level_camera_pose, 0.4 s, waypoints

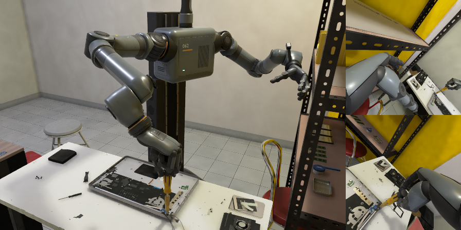R -11 415 600, 5 100 -5, 96 -6 -26, 7, tips 16 29 123, 25 60 125, 6 45 63, -14 43 56. L 449 287 1006, -76 38 -52, -60 -12 79, 96, tips 17 13 122, 29 -106 124, 6 -107 125, -18 -107 121. Camera 582, 0 38 92, 100 -1 0
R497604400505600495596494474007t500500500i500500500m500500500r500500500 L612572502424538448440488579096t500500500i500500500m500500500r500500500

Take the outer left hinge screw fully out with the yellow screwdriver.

R497604400505600496598494484000t504518495i498482493m500500501r500500501
